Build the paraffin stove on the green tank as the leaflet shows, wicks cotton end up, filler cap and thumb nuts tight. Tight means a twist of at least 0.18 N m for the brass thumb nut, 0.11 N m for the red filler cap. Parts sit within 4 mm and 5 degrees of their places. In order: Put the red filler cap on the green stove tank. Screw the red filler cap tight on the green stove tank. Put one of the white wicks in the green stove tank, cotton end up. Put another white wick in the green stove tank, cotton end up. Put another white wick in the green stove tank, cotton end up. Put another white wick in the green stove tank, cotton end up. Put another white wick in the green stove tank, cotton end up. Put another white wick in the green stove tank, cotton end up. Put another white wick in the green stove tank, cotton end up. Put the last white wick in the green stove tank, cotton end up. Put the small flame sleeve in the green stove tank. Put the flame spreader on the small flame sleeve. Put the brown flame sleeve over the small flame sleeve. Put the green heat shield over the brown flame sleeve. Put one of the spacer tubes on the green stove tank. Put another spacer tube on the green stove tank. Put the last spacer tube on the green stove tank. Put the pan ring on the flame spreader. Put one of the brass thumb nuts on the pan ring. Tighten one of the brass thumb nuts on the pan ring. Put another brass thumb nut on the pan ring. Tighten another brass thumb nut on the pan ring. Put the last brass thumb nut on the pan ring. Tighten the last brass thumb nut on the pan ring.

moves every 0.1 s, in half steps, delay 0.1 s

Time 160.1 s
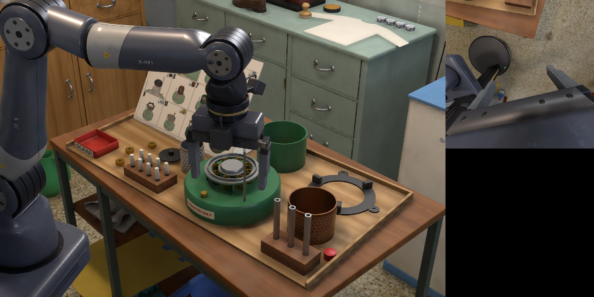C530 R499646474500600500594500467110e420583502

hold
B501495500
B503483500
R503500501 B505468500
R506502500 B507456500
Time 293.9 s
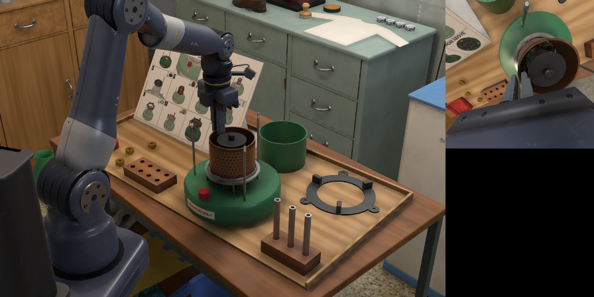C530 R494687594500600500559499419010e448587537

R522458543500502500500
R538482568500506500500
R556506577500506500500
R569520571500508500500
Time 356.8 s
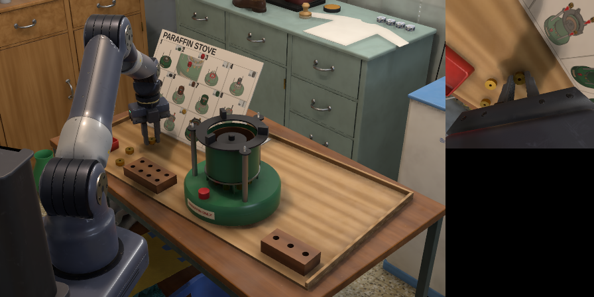C530 R444726649501600500592500540023e434619582

R513400475500458500500
R520400464498450501500
R525404454498444501500
R529410447500440500500
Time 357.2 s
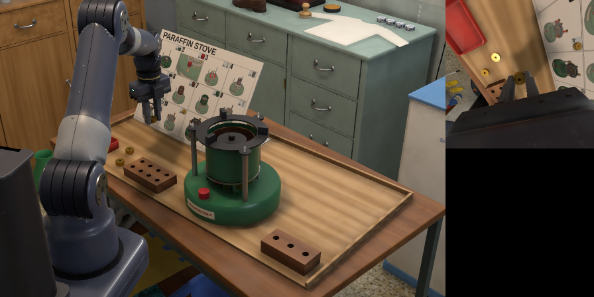C530 R448702642500600500569500572023e434603569

R534414441500436500500
R536418436500432500500
R537424432500432500500
R540428428498432501500
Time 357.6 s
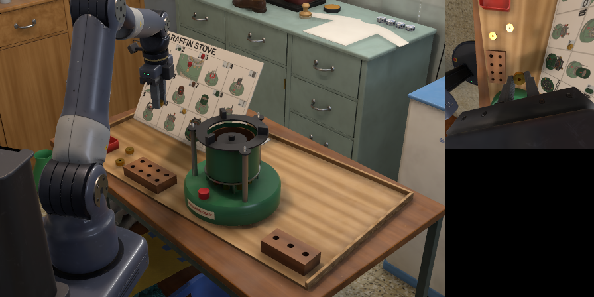C530 R456684629500600500525500597023e435592553

R543434425497432499500
R545438423499432498500
R545442418500434500500
R547448416500438500500
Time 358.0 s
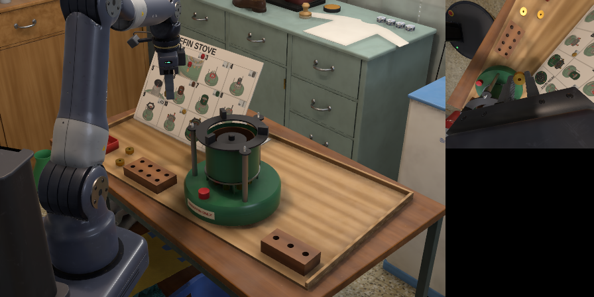C530 R464672614500600500480500598023e436586541

R550458413500444500500
R550468413499450498500
R543492425497460499500
R536512440497470499500
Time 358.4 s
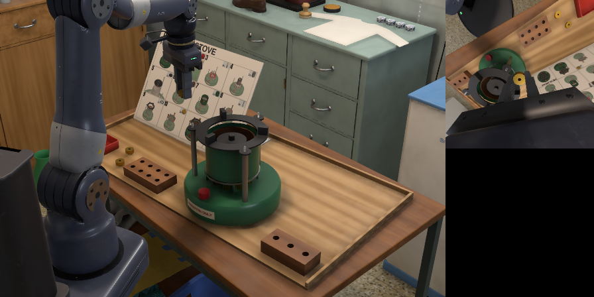C530 R476664594500600500441500580023e434580524

R522522464500482500500
R508520485500490500500
R503514495
hold
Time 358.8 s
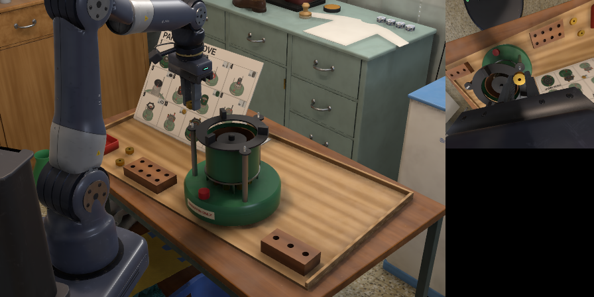C530 R479668589500600500433500574023e434580523

hold
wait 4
R499500503
hold
hold
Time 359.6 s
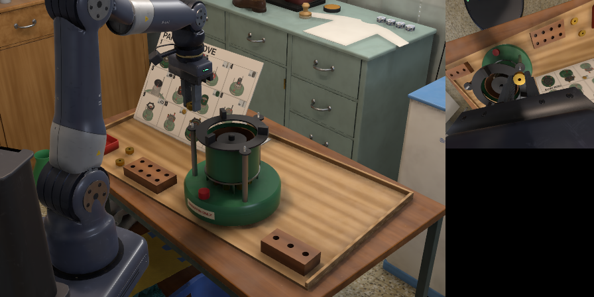C530 R479668589500600500433500574023e434580523

hold
R499512498
R500524500
R500532500
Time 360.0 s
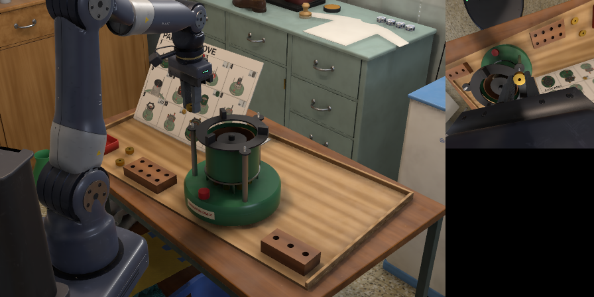C530 R478670589500600500433500574023e435580524

R500536500
R500532500
R500524500
R499518498
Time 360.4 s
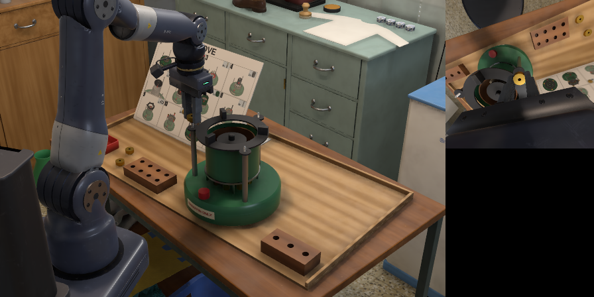C530 R478678589500600500433500574023e437581527

R501516497
R501518497
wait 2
R499506498
R499492498
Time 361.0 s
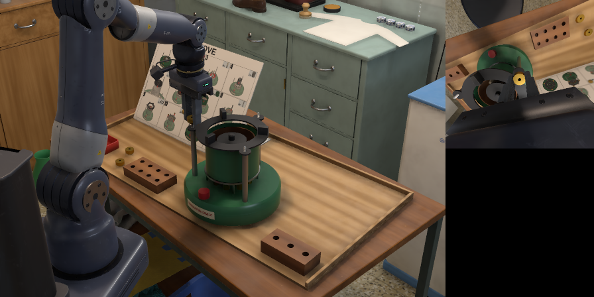C530 R479678589500600500433500574023e437581527

R499472498
R500454500
R500464500500498500500
R500482500
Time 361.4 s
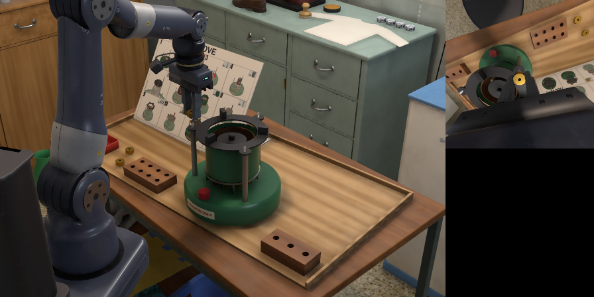C530 R478671589500600500433500574023e435580524

hold
hold
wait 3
R501508497
R501520496
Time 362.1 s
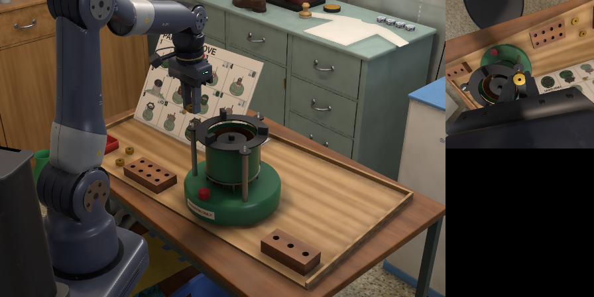C530 R478670589500600500433500574023e435580524

R501528496
R501528497
R501524497
R499522498
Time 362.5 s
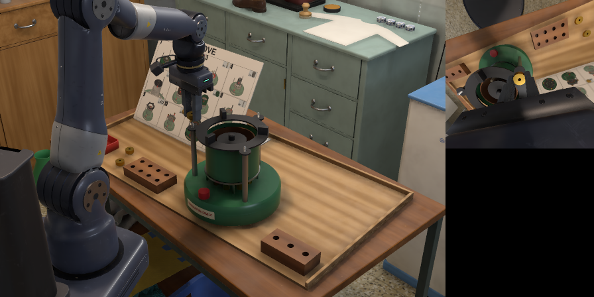C530 R479677589500600500433500574023e436581526

R499516498
R499512498
hold
hold
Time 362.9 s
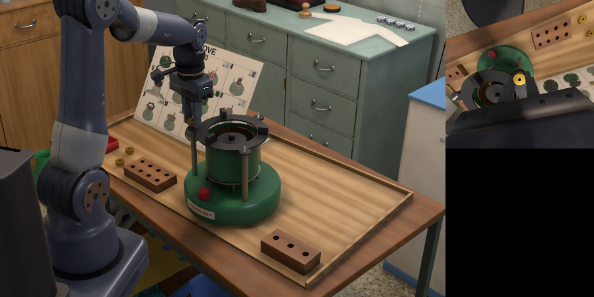C530 R479680589500600500433500574023e437581527

R501500497498500501500
hold
hold
R501500497500530500506
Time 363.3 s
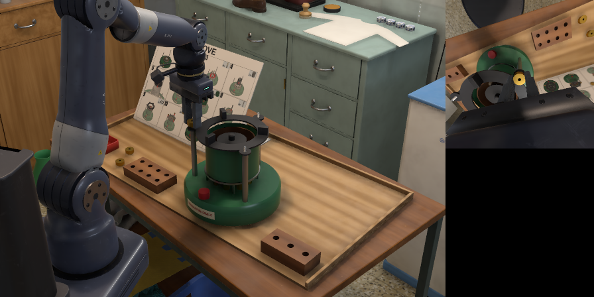C530 R479680589500600499433500574023e437581527

R501500497500562500500
R501500497498588501500
R501500497498606501500
R501500497500612500500
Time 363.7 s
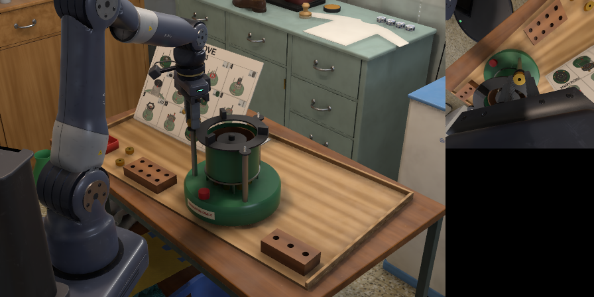C530 R479680589500600499478501598024e437581527

R501500496500614500500
R501500496500616500500
R501500496498616501500
R501500496498616501500
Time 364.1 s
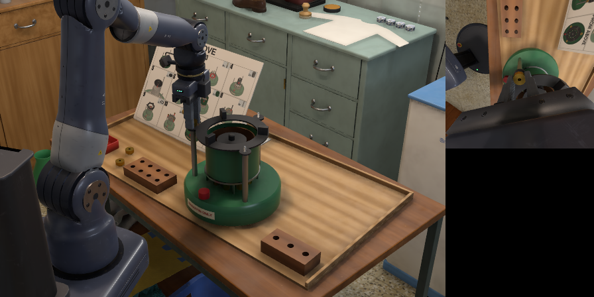C530 R479680588500600500560500580024e437581527

R501500496497616499500
R499500496497616499500
R499500496500616500500
R499500498500616500500
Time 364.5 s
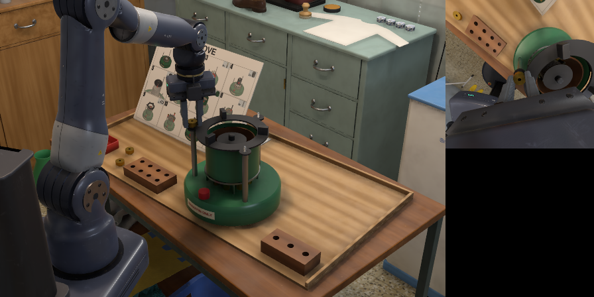C530 R478680588500600500600500504024e437581527

R499500498498616501500
R499500498498614501500
R499500498498614501500
R499500498500614500500
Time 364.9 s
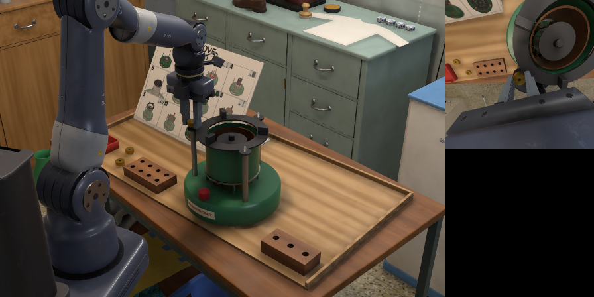C530 R478680588500600499574500433024e437581527

R499500498500614500500
R500500500498616501500
R500500500498614501500
R500500500498616501500
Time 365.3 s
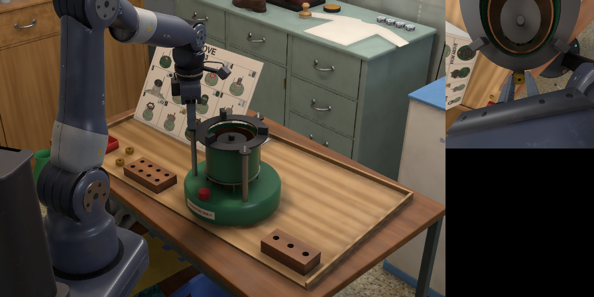C530 R478680589499600500497500400024e437581527

R500500500499616498500
R502500499499614498500
R502500499498616501500
R502500499500616500500
